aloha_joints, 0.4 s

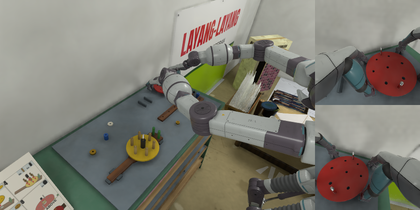R joints 105 62 -94 81 69 -39 56, 868 -460 859, 7 29 -95, 94 -35 -4, 101, tips 21 -3 153, 34 119 155, 9 119 154. L joints 101 -4 -84 50 55 -50 59, 908 -299 861, -8 -30 -95, -99 15 3, 100, tips 21 2 153, 33 -118 155, 9 -118 154. Torso joints 442. Base. Camera 499 808 1677, 27 -73 -63, -92 -39 7
[1.761, -0.074, -1.464, 0.874, 0.958, -0.873, 1.031, 0.84, 0.021, 0.002, 0.153, 0.033, -0.118, 0.155, 0.009, -0.118, 0.154, 1.825, 1.075, -1.632, 1.412, 1.205, -0.682, 0.986, 0.85, 0.021, -0.003, 0.153, 0.034, 0.119, 0.155, 0.009, 0.119, 0.154, 0.442, 0.000, 0.000, 0.000]

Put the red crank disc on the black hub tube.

[1.759, -0.099, -1.463, 0.852, 0.948, -0.874, 1.037, 0.84, 0.021, 0.002, 0.153, 0.034, -0.118, 0.155, 0.009, -0.118, 0.154, 1.820, 1.059, -1.629, 1.415, 1.183, -0.690, 1.012, 0.74, 0.022, 0.000, 0.153, 0.034, 0.119, 0.155, 0.009, 0.117, 0.154, 0.442, 0.000, 0.000, 0.000]
